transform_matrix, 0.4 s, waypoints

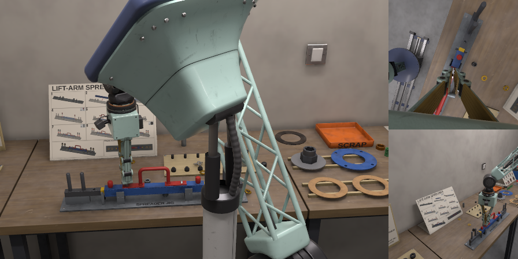R 730 49 93, 0 1 -100, 97 -23 0, 6. Base. Camera -490 549 869, 77 -48 -42, -53 -85 0
matrix: 0.230 0.973 0.000 0.730 0.973 -0.230 0.006 0.049 0.006 -0.001 -1.000 0.093; gripper: 0.006
base: 0.000 0.000 0.000

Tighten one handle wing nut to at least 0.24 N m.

matrix: 0.779 0.627 0.002 0.730 0.627 -0.779 0.004 0.049 0.004 -0.002 -1.000 0.092; gripper: 0.008
